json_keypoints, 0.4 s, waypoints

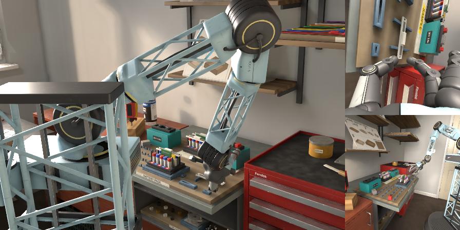R 454 -344 936, 74 -2 -67, 63 -32 71, 20, tips 0 -23 176, 30 118 163, 0 21 178, -30 117 163. Base. Camera -934 -416 1633, 94 16 -31, 16 -99 -4
{"arm": {"points": [364.5, -341.9, 1016.5, 441.0, -337.5, 922.0, 466.5, -350.7, 950.6], "thumb": [0.0, -22.9, 175.8], "index": [30.3, 117.8, 162.8], "middle": [0.0, 20.9, 178.0], "ring": [-30.3, 117.0, 163.2]}, "base": [0.0, 0.0, 0.000]}

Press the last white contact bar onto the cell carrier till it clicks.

{"arm": {"points": [364.0, -341.4, 1021.3, 437.7, -335.3, 923.6, 468.8, -351.4, 958.7], "thumb": [0.0, -27.7, 176.3], "index": [30.3, 124.8, 156.8], "middle": [0.0, 25.4, 178.0], "ring": [-30.3, 123.5, 157.6]}}
